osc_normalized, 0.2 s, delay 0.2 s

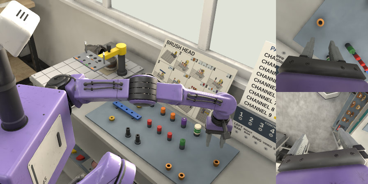R 380 -188 334, 0 0 -100, 0 100 0, 94. L 625 383 87, 0 0 -100, -100 -7 0, 44. Base. Camera 496 -511 1001, -16 77 -61, 98 21 0

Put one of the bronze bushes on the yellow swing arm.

[0.000, 0.000, 0.000, 0.000, 0.000, 0.000, -1.00, 0.003, -0.002, -0.004, 0.000, 0.000, 0.000, 0.06, 0.000, 0.000, 0.000]
